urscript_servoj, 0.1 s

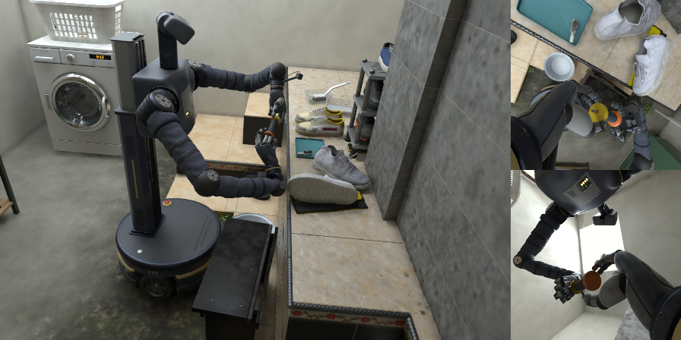R joints 53 34 -79 74 18 92 0, 474 -44 866, 16 91 37, -75 -13 64, 51, tips 15 14 125, 23 80 126, 6 80 126, -10 41 66, -21 39 60. L joints 67 40 -49 109 92 -88 133, 489 50 904, -16 -91 -38, -34 -31 89, 33, tips 15 -20 124, 24 -69 125, 6 -69 125, -10 -43 56, -22 -42 51. Torso joints 508. Base. Camera 566 -1436 1564, -8 85 -53, 99 14 6
servoj([0.9254, 0.5962, -1.3780, 1.2960, 0.3204, 1.6015, 0.0055]) # right
rq_move(118) # right
set_thumb([0.015, 0.014, 0.125]) # right
set_index([0.023, 0.080, 0.126]) # right
set_middle([0.006, 0.080, 0.126]) # right
set_ring([-0.010, 0.041, 0.066]) # right
set_little([-0.021, 0.039, 0.060]) # right
servoj([1.1723, 0.6960, -0.8549, 1.9003, 1.6057, -1.5392, 2.3201]) # left
rq_move(166) # left
set_thumb([0.015, -0.020, 0.124]) # left
set_index([0.024, -0.069, 0.125]) # left
set_middle([0.006, -0.069, 0.125]) # left
set_ring([-0.010, -0.043, 0.056]) # left
set_little([-0.022, -0.042, 0.051]) # left
set_torso([0.508])
set_base([0.000, 0.000, 0.0000])

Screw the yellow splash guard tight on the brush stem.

servoj([0.9252, 0.5965, -1.3779, 1.2973, 0.3205, 1.6011, 0.0053]) # right
rq_move(138) # right
set_thumb([0.015, 0.018, 0.125]) # right
set_index([0.023, 0.075, 0.126]) # right
set_middle([0.006, 0.075, 0.126]) # right
set_ring([-0.010, 0.041, 0.065]) # right
servoj([1.1718, 0.6963, -0.8543, 1.9006, 1.6065, -1.5384, 2.3202]) # left
rq_move(205) # left
set_thumb([0.018, -0.052, 0.114]) # left
set_index([0.022, -0.054, 0.121]) # left
set_middle([0.005, -0.052, 0.119]) # left
set_ring([-0.011, -0.042, 0.056]) # left
set_little([-0.021, -0.041, 0.051]) # left
set_base([0.000, 0.000, -0.0001])
